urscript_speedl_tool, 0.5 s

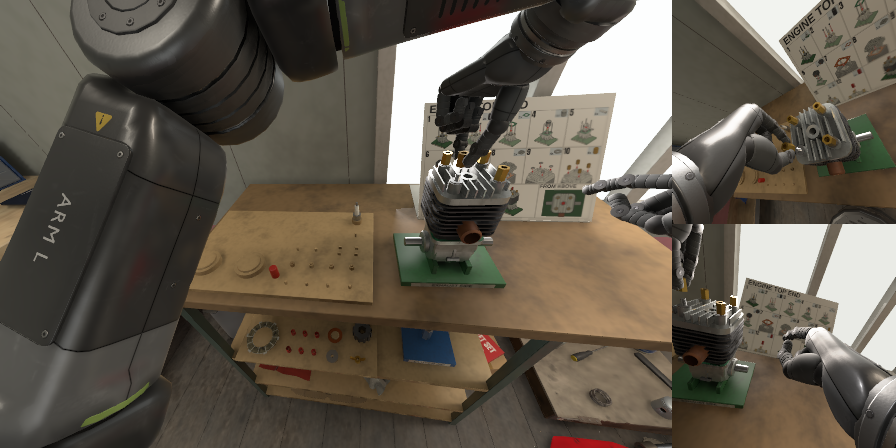R 358 232 233, -32 82 47, 30 -38 87, 0, tips 33 78 94, 29 110 121, 5 40 64, -10 38 59, -22 37 55. L 176 144 318, -11 99 -1, 18 1 -98, 3, tips 15 -33 124, 16 -57 126, 7 -45 63, -10 -42 56, -22 -42 51. Base. Head 25 30. Camera 411, -5 64 77, 100 8 0

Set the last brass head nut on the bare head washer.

speedl(in_tool([0.000, 0.000, 0.000, 0.00, 0.00, 0.00]), a=5) # right
rq_move(255) # right
set_thumb([0.000, 0.000, 0.000]) # right
set_index([0.000, 0.000, 0.000]) # right
set_middle([0.000, 0.000, 0.000]) # right
set_ring([0.000, 0.000, 0.000]) # right
set_little([0.000, 0.000, 0.000]) # right
speedl(in_tool([0.001, 0.002, 0.017, 0.00, 0.00, 0.00]), a=5) # left
rq_move(255) # left
set_thumb([0.000, 0.000, 0.000]) # left
set_index([0.000, 0.000, 0.000]) # left
set_middle([0.000, 0.000, 0.000]) # left
set_ring([0.000, 0.000, 0.000]) # left
set_little([0.000, 0.000, 0.000]) # left
set_base([0.000, 0.000, 0.000])
set_head([0.00, 0.00])
